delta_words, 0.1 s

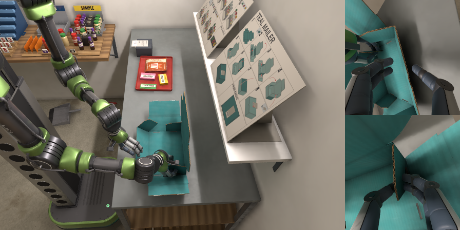R 23 952 473, 45 88 13, -14 21 -97, 0, tips 0 -7 144, 12 6 144, -12 7 146. L -154 921 539, 60 75 -27, -69 66 31, 40, tips 0 29 145, 12 -27 146, -12 -28 147. Base. Camera 1806, 2 77 64, 100 -2 0

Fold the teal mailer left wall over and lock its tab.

R left 2 down 10 tipleft 1t500526484i500480490m500479489 L right 22 up 2 near 5 tipaway 0 close 1t500500500i500500500m500500500 B500500500
